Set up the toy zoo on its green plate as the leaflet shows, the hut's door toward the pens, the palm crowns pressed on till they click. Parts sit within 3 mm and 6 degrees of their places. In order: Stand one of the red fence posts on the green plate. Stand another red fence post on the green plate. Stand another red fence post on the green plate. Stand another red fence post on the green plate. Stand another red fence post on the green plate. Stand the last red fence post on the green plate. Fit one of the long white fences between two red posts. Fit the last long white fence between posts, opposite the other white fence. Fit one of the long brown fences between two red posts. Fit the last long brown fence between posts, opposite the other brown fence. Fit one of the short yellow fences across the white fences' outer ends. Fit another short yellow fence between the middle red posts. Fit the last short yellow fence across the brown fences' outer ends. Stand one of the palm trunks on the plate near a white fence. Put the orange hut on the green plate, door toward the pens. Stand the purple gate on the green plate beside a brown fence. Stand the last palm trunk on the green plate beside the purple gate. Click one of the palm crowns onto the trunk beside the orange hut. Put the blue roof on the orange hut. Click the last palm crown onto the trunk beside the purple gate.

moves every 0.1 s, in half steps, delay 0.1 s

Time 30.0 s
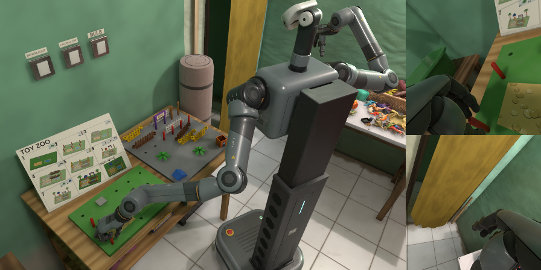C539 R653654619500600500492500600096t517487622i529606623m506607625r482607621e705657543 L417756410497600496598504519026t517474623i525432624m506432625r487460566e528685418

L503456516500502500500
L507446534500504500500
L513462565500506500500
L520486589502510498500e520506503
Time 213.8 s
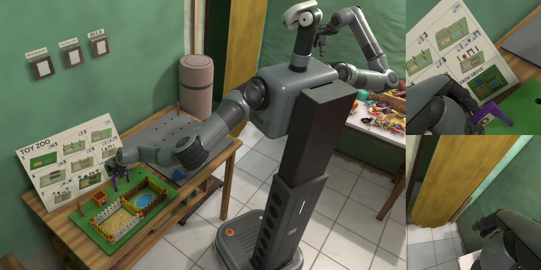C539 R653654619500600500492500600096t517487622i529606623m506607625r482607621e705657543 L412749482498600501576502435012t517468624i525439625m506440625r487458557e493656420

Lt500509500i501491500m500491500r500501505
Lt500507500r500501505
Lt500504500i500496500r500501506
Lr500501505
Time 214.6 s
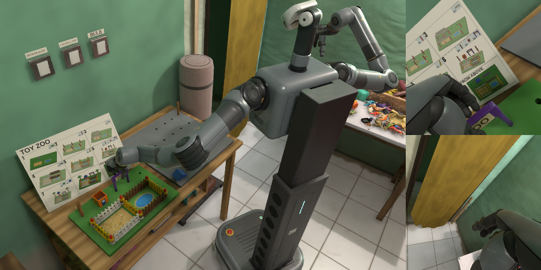C539 R653654619500600500492500600096t517487622i529606623m506607625r482607621e705657543 L412748482498600501576502435030t516477624i526430625m506430625r487460566e493655420

L505448514
L513436535e500468492
L525454563500502500500
L534480588500504500500
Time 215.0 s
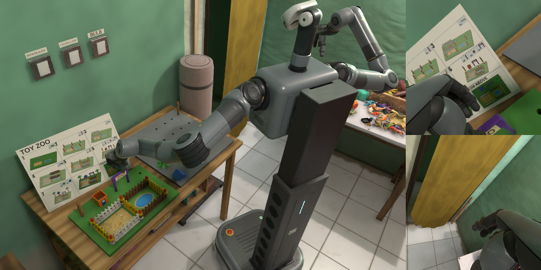C539 R653654618500600500492500600096t517487622i529606623m506607625r482607621e705657543 L414737487498600501576502435030t516477624i526430625m506430625r487460566e494651418

L538496600500504500500
L538500604500504498500
L538500602500504498500
L540500602500504500500
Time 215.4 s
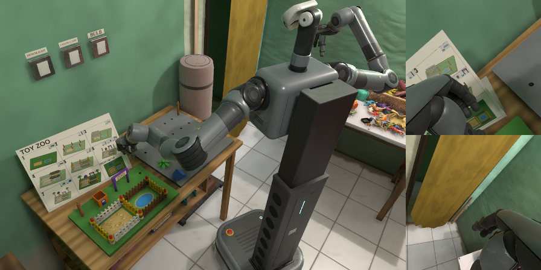C539 R653654619500600500492500600096t517487622i529606623m506607625r482607621e705657543 L423736509499600501574501433030t516477624i526430625m506430625r487460566e490661424

L540500602500504500500
L538500602502504500500
L538500600502504500500
L540500600500504500500
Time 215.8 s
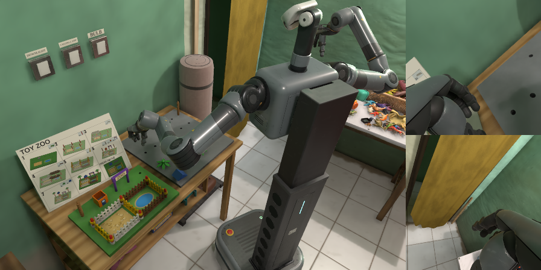C539 R653654619500600500492500600096t517487622i529606623m506607625r482607621e705657543 L432736531499600501572501430030t516477624i526430625m506430625r487460566e485670435

L540498602500504500500
L540500602
L538500600500504498500
L538500600
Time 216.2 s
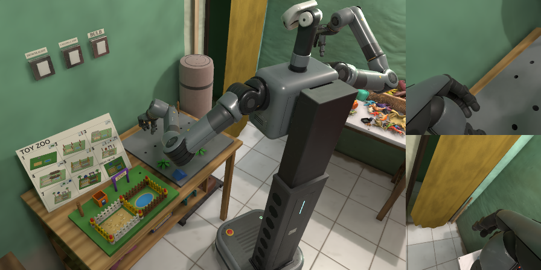C539 R653654619500600500492500600096t517487622i529606623m506607625r482607621e705657543 L442736556499600500570501428030t516477624i526430625m506430625r487460566e481680451

L538500600502504500500
L540500602502504500500e494526586
L540498602500504500500
L540498602500504500500
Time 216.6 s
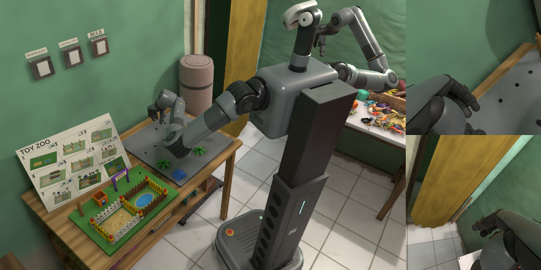C539 R653654619500600500492500600096t517487622i529606623m506607625r482607621e705657543 L450736578500600500568500426030t516477624i526430625m506430625r487460566e480686470

L540500600500504500500
L538500600502504500500
L538500602502504500500
L540498602502504500500
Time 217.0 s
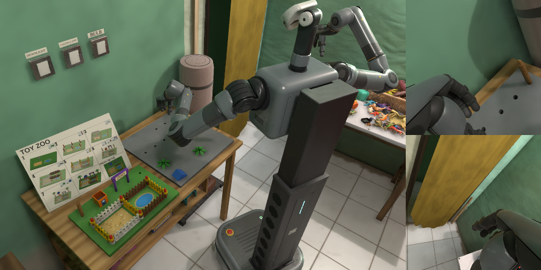C539 R653654619500600500492500600096t517487622i529606623m506607625r482607621e705657543 L458736598500600500566500425030t516477624i526430625m506430625r487460566e484689491

L540498600502504500500
L538500598500504500500
L534500594
L530500583502502500500
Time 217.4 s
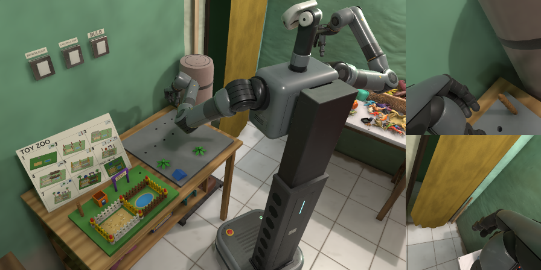C539 R653654619500600500492500600096t517487622i529606623m506607625r482607621e705657543 L467736620500600500563500423030t516477624i526430625m506430625r487460566e491686513

L522508553
L509516524502502500500
L502514506
hold
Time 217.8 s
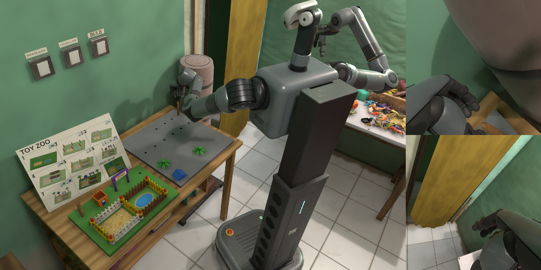C539 R653654619500600500492500600096t517487622i529606623m506607625r482607621e705657543 L471738630500600500562500422030t516477624i526430625m506430625r487460566e495684520

hold
hold
L500514502t500497500i500503500m500503500
L498530504t501494499i500503499m500503499
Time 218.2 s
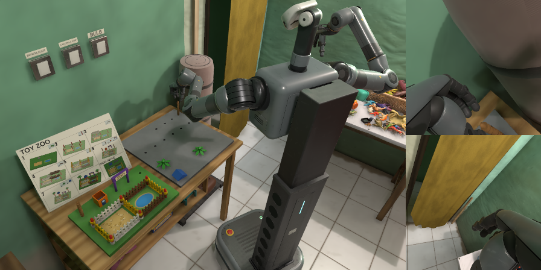C539 R653654619500600500492500600096t517487622i529606623m506607625r482607621e705657543 L471738630500600501562500422030t516477624i526430625m506430625r487460566e495684520

L498544502t500497500i500502500m500502500
L498548500
L500544498t500501500
L500534500
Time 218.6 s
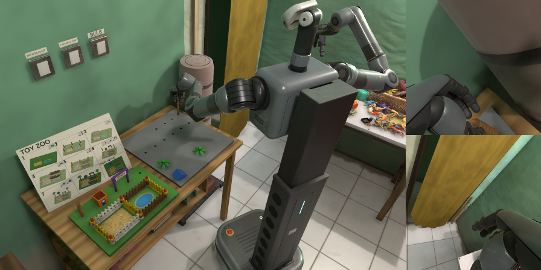C539 R653654619500600500492500600096t517487622i529606623m506607625r482607621e705657543 L471748630500600500562500422024t517473624i525432625m506433625r487460566e499685522

L500518500
hold
hold
hold
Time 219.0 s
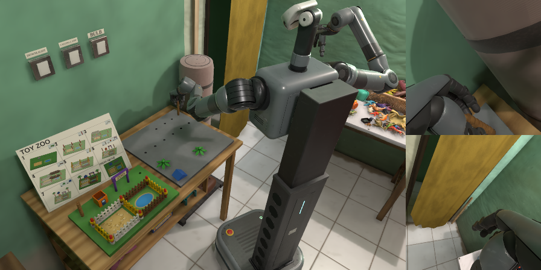C539 R653654619500600500492500600096t517487622i529606623m506607625r482607621e705657543 L471751630500600501562500422024t517473623i525433625m506433625r487460566e500686523

hold
Lt500495500i499506500m500506500
hold
Li499507499m500506499
Lt500496500i499507499m500506499
Lt500496500m500505500
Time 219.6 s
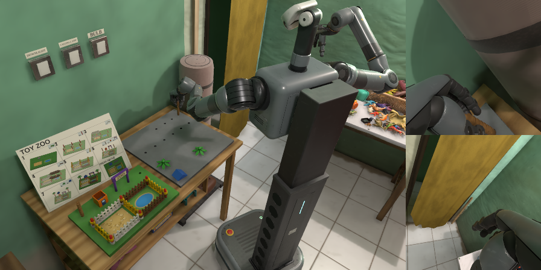C539 R653654619500600500492500600096t517487622i529606623m506607625r482607621e705657543 L471751630500600501562500422013t517469623i525440625m506439624r487460566e500686523

Lt500496500i500504500m500504500
Lt500501500i500504500m500499500
hold
Lt500495499i500501500m500503499
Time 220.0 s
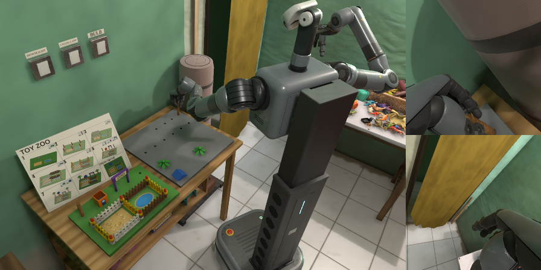C539 R653654619500600500492500600096t517487622i529606623m506607625r482607621e705657543 L471751630500600501562500422009t517468624i524445625m506441625r487460566e500686523

Lt501487497i500502499m500507498r500500498
Li500503498r500500497
Lt501488497i500505498m500507497
Lt501489496m500508496r500500497
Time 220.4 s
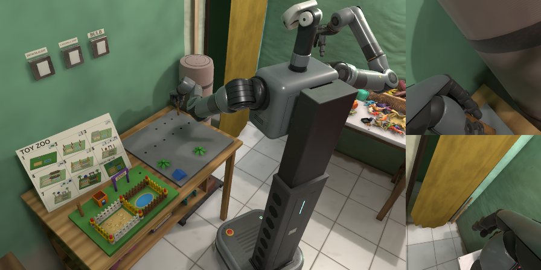C539 R653654619500600500492500600096t517487622i529606623m506607625r482607621e705657543 L471751630500600501562500422004t517465624i524446624m506442625r487460564e500686523

Lt500488496i500505498m500509496r500500497
hold
L500500500r500500497
hold
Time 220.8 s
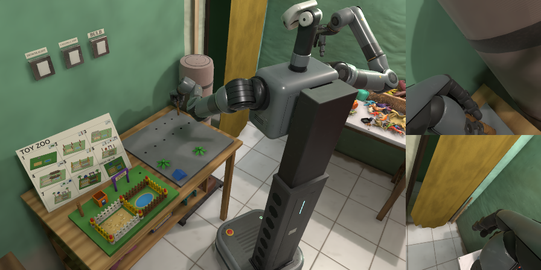C539 R653654619500600500492500600096t517487622i529606623m506607625r482607621e705657543 L471751630500600501562500422004t517465623i524447623m506442625r487460561e500686523

L500494500
L500482500i500503499r500499498e486496493
L496466490500498500500e477498479
L493454472e468506461
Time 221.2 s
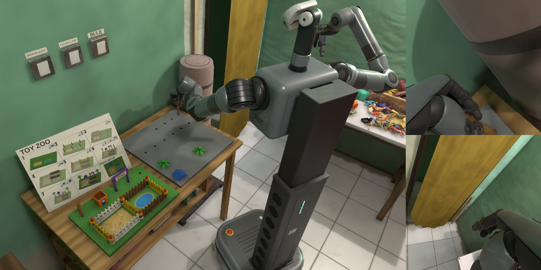C539 R653654619500600500492500600096t517487622i529606623m506607625r482607621e705657543 L471749630500600501562501422004t517465623i524447624m506442625r487459558e497685521

L484462445500498500500t501487496i500504499m500510496r500499499e461514436
L474482419500498500500t501486495i500505498m500511495
L468498403500496500500t501484495i500506498r500499499
L468502397498496500500t501483494m500512495
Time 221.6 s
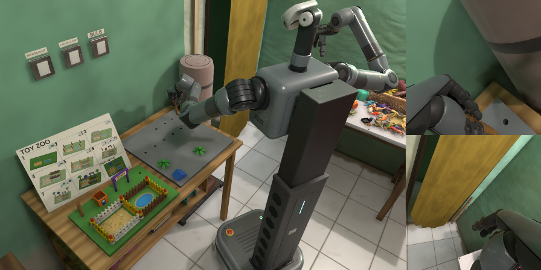C539 R653654619500600500492500600096t517487622i529606623m506607625r482607621e705657543 L466742617500600501564501423003t517464623i524447624m506442625r487458557e489689504

L468502397498496500500m500512494
L470502399498496498500
L470502399498496498500
L468500399498496500500e482486403
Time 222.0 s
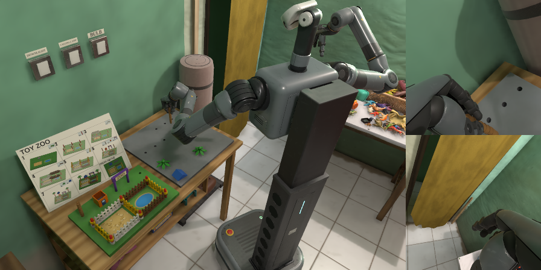C539 R653654619500600500492500600096t517487622i529606623m506607625r482607621e705657543 L459742595500600501566501425003t517464623i524447624m506442625r486458556e484691483

L466500398500496500500
L468502399500496500500
L468502399498496500500
L468500399498496500500
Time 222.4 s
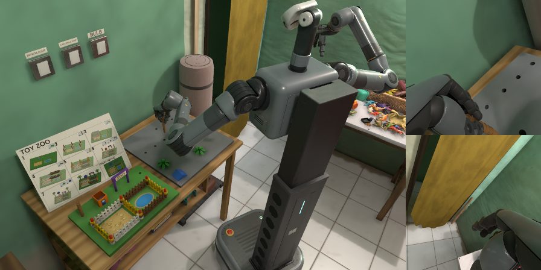C539 R653654619500600500492500600096t517487622i529606623m506607625r482607621e705657543 L452743572499600501569501427003t517464623i524447624m506442625r486458556e482686462

L468500399498496500500
L470500399500496500500
L468500401500496500500
L468500401498496500500t500485495i500504498e511448428
